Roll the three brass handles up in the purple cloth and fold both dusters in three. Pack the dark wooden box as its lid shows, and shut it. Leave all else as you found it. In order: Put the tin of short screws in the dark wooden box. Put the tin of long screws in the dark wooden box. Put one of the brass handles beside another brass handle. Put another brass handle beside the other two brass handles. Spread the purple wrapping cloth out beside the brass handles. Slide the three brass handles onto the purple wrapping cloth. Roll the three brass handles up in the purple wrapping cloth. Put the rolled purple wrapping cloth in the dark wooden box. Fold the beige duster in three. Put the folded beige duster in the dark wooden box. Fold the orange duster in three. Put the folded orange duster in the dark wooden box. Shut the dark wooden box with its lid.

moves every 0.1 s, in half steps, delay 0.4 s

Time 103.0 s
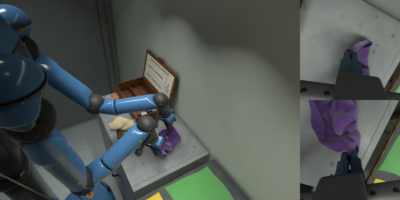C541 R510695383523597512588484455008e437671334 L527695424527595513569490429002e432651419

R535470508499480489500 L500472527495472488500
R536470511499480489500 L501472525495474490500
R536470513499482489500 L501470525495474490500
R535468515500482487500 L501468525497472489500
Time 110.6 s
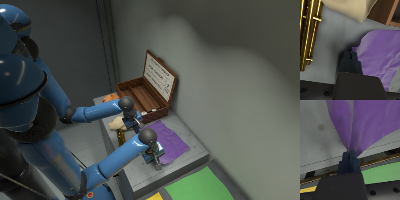C541 R506706371515599509587483546002e430672329 L479706420515599509587483546002e394669420

R512528508 L512528508
R518526511 L518526511
R512516508 L512516508
hold
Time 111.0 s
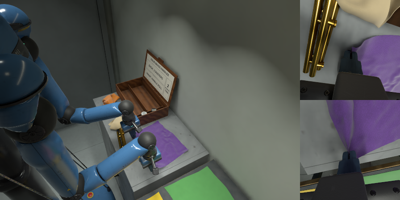C541 R502712369509599505588490546002e429672328 L476713419509600505588490546002e393670420

L500498500
R498498499
hold
hold
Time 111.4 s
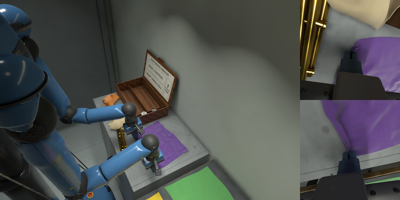C541 R505716370509600505588490546002e431671329 L479716420509600505588490546002e394669420

R502500501500500500518 L500500500500500500518
hold
hold
hold
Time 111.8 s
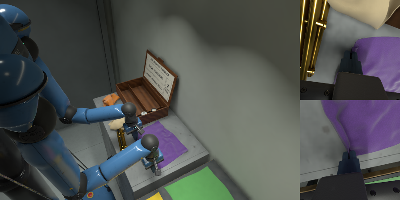C541 R505716370509599505588490546002e431671329 L479716420509599505588490546002e394669420

hold
L500500500
hold
hold
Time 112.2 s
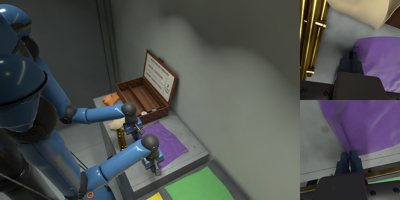C541 R505716370509599505588490546020e431671329 L479716420509599505588490546019e394669420

R500500500500500500520 L500500500500500500520
hold
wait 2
R498498499 L500498500
R498486501501500498500 L499486502501500498500
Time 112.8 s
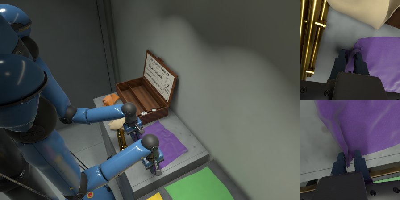C541 R505716370509599505588490546022e431671329 L479716420509599505588490546020e394669420

R496472501503500497500 L499472504501500496500
R494454500504500495500 L496454507504500495500
R491442502504500495500 L493442508504500495500
R493458502501500496500 L494458505
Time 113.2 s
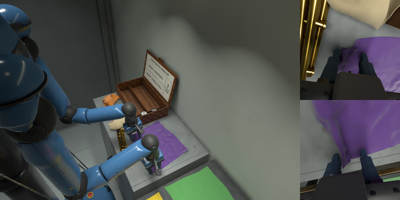C541 R505716370509599505588490546040e431672329 L479716420509599505588490546040e394669420

R498484499
L502498501
hold
hold
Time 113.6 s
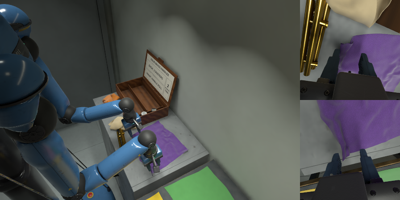C541 R503705371513599508588485546040e430672329 L478706422513599507588485546040e394669420

hold
L458506481498510506510
L419512464494522513520
L419514464491526516500
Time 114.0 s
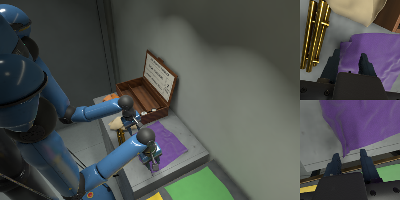C541 R503705371513599507588485546040e430672329 L478705422512599507588486546040e394669420

L441516472491524518500
L467524484494516513500
L487530494
L496534499
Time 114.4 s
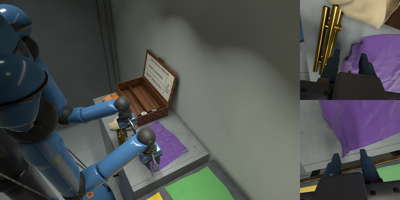C541 R503705371513599507588485546040e430672329 L467707417507600503593492537051e386671420

L496534499
L496528499
L498518499
L500510500
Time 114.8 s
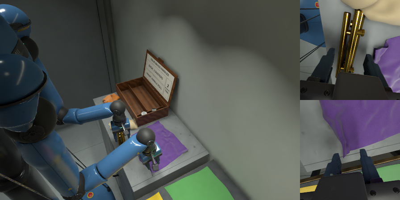C541 R503705371513599507588485546040e430672329 L461712414500600500596500528060e383671420

hold
L500500500
L500498500500500500460
L498498499500500500460
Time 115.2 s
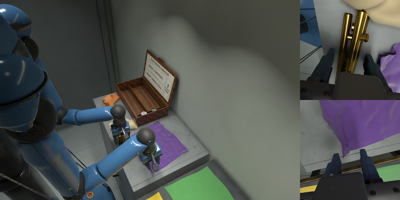C541 R503705371513599507587485546040e430672329 L460718414500600500596500528060e382671420

L500500500500500500460
L500500500
L500498500500500500460
L500498500500500500461
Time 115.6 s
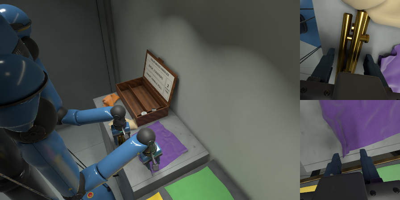C541 R503705371513599507588485546040e430672329 L460718414500600500596500528060e382671420

hold
hold
hold
hold
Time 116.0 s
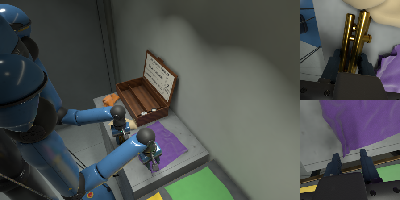C541 R503705371513599507587485546040e430672329 L460718414500600500596500528038e382671420

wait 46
L504492487
L509484476
L514478475
L513478479
L515480486501496498500
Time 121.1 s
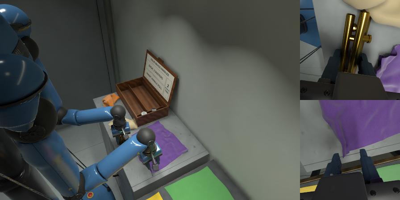C541 R503705371513599507587485546040e430672329 L460718414500600500596500528038e382671420

L519480491501492498500
L525480499500492500500
L533480508500494500500
L540482512500492500500
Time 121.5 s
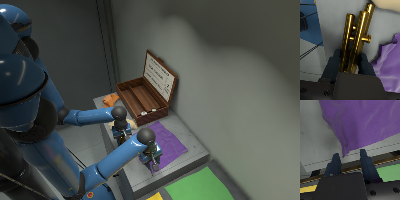C541 R504705371513599507588485546040e430672329 L463715408500600500596500528038e386671419

L544484513500492500500
L544486513500492500500
L543488510500492500500
L541492508501492498500
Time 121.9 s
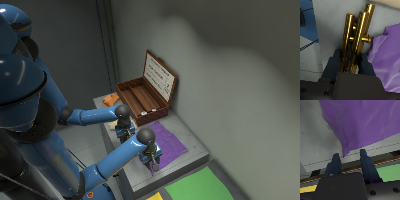C541 R503705371513599507587485546040e430672329 L469711409500600500594500534038e393669418

L543494509501492498500
L547494510500492500500
L549494510500494500500
L551494511501494498500
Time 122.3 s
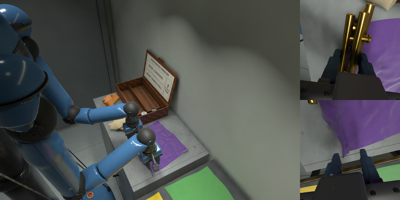C541 R504705371513599507588485546040e430672329 L481710412500600500591500541038e403667418

L552494509501492498500
L548494508500492500500
L546494507501492498500
L544494507501492498500
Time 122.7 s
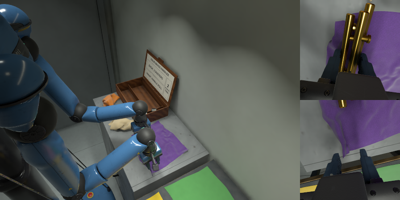C541 R503705371513599507588485546040e430672329 L490710414499600500589501545038e413663419

L541496504500492500500
L537498501500494500500
L534502499501496498500
L530506498501498498500
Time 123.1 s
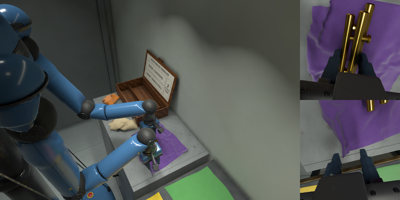C541 R504705371513599507588485546040e430672329 L501710415500600500586500551038e423657419

L528510498500498500500
L526510495500496500500
L523510494
L511506497501498498500
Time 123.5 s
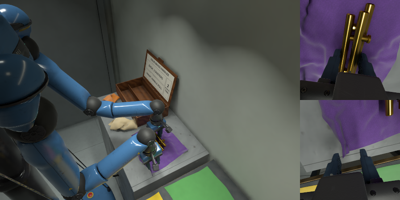C541 R504705371513599507588485546040e430672329 L509712416500600500584500554038e430652419

L502498499
hold
hold
hold
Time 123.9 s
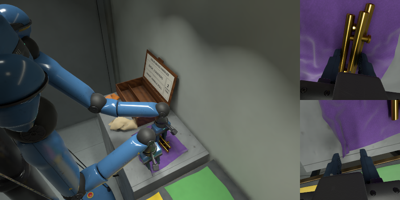C541 R504705371513599507588485546040e430672329 L515715415500600500583500556038e436647418

L500496500
L500500500
L500504500
L498504499
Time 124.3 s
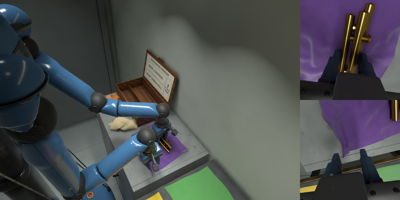C541 R503705371513599507588485546040e430672329 L515715415500600500583500556038e435647418

L498504499
L498504499
L500504500
L498508499
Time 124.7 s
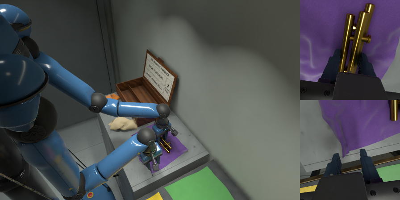C541 R504705371513599507588485546040e430672329 L515717415500600500583500556038e436647418

L498510499
hold
L500500500
hold
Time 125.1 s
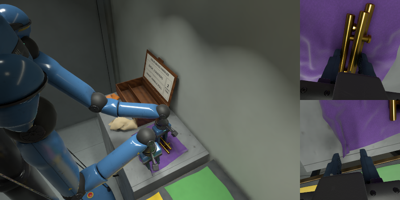C541 R503705371513599507587485546040e430671329 L515718415500600500583500556038e436647418

hold
hold
hold
hold
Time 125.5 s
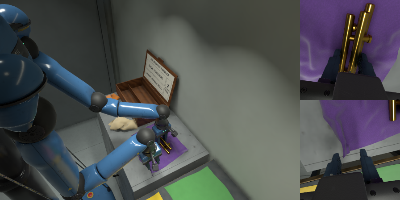C541 R503705371513599507587485546040e430672329 L515718415500600500583500556038e436647418

hold
hold
hold
hold
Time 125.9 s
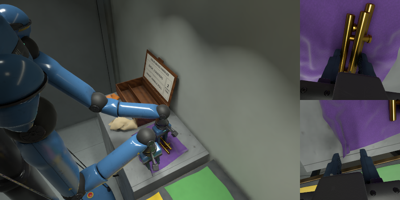C541 R503705371513599507587485546040e430672329 L515718415500600500583500556038e436647418

hold
hold
hold
hold
hold
hold
L499500502
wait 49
L500500500500500500518
hold
hold
hold
hold
hold
hold
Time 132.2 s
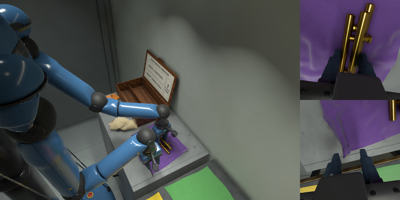C541 R503705371513599507587485546040e430672329 L515718415500600500583500556038e436647418

hold
R512496503 L499462504
R523494507500500500503 L499430510500500500495
R533496514499496502500 L501444519
R542500521497494503497 L500476527500500500492
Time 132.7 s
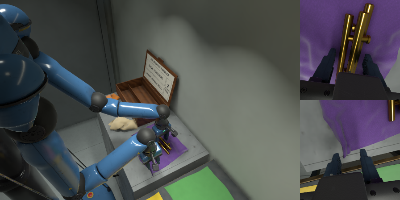C541 R503705371513599507587485546040e430672329 L515718415500600500583500556056e436647418

R550500527497494503500 L501492538
R555500533497492503495 L501496546499500502496
R561502534497492503506 L501496548
R565502536497494503500 L500496550500500500496
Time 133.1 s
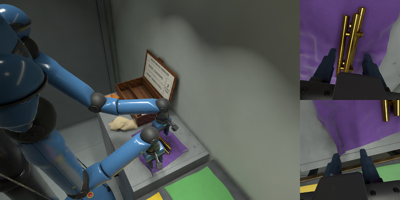C541 R509704373512599507587486548040e437671333 L515708418500600500583500556048e435648420

R564500538498494501500 L502496549
R562500537498492501500 L503498547500500500496
R558502538497496503497 L503500540
R555506539496498505496 L503502534502500501497
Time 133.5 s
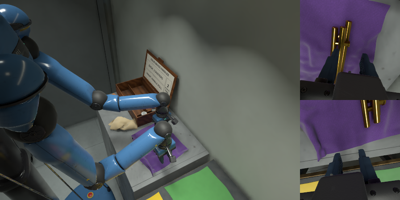C541 R522705380508600505584490553035e452667341 L515707428500600499583501556040e435647425

R554510545496500505500 L503506532
R552512549496500505504 L505508533501500498497
R551512553497500503500 L506510531
R546512551499500504500 L505510526
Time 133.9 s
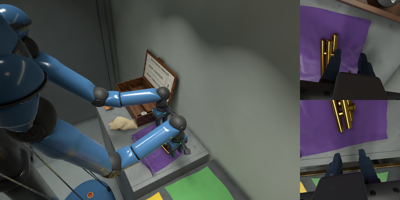C541 R536705388505600503582494556035e466660349 L516707438500600499583501556033e437645429

R526508531 L502506515
R507502510500500500500
hold
hold
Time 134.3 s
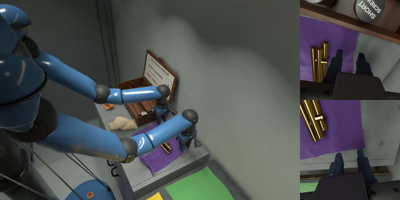C541 R548709399501600500582499557029e480648359 L517709445500600500583500556030e439643432

hold
hold
R499516504 L498518499
R495534509 L496536499
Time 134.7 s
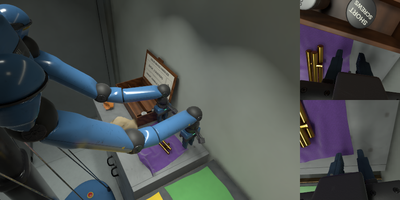C541 R550709402500600499582500557029e482646361 L517709446500600500583500556030e439643432

R493540510 L497540497
R493534508 L497534497500500500500
R496520505 L496520499
L498506499
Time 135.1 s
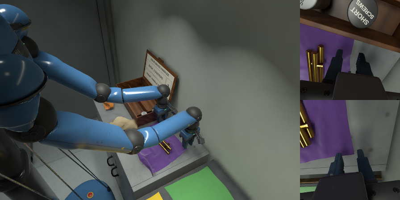C541 R550712402500600500582500557029e482646361 L517712446500600500583500556030e439643432

hold
hold
hold
R501502498 L500502500
